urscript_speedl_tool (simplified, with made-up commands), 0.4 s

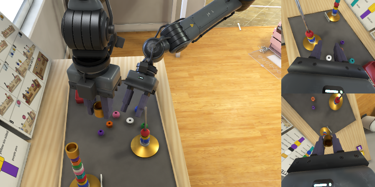R -90 453 398, 0 100 0, 95 0 -31, 29. L -28 640 556, -34 61 -71, -90 0 44, 40. Base. Camera 738, 0 71 70, 100 0 0

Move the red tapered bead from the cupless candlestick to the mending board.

right: speedl(in_tool([0.000, 0.000, 0.000, 0.00, 0.00, 0.00]), a=5)
right: rq_move(255)
left: speedl(in_tool([0.031, -0.148, 0.005, 0.00, 0.00, 0.00]), a=5)
left: rq_move(138)
set_base([0.000, 0.000, 0.000])
